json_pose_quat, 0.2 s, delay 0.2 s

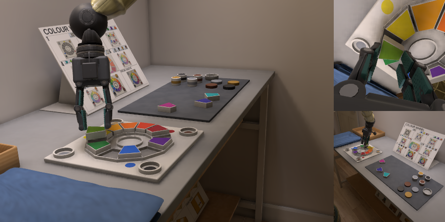R 713 59 73, -20 24 -95, -78 -62 0, 43. Camera 143 639 343, 52 -80 -30, -85 -53 -3
{"arm": {"position": [0.713, 0.059, 0.073], "rotation": [0.068, -0.889, 0.429, 0.143], "gripper": 0.043}}

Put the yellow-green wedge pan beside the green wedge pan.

{"arm": {"position": [0.714, 0.059, 0.071], "rotation": [0.066, -0.890, 0.428, 0.143], "gripper": 0.033}}
